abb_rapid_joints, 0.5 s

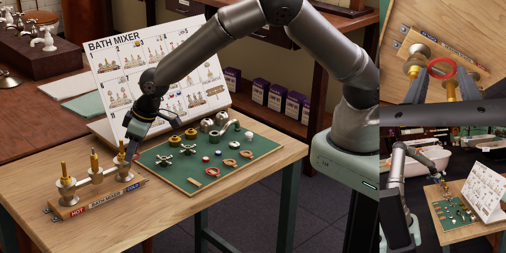R joints 12 43 -31 96 30 29 -7, 546 -365 966, 21 -26 -94, 77 64 0, 40. Torso joints 583. Base. Camera 1186 677 1680, -56 -69 -47, -77 64 -1
MoveAbsJ [12.1,43.3,-30.6,95.6,30.2,29.3,-6.6], vmax, fine, tool0;
g_MoveTo 40.4;
Set_torso [582.7];
Set_base [0.0,0.0,0.0];

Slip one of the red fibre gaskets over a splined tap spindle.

MoveAbsJ [15.4,54.5,-33.1,65.4,27.6,47.9,2.6], vmax, fine, tool0;
g_MoveTo 30.6;
Set_base [-0.2,0.0,0.0];
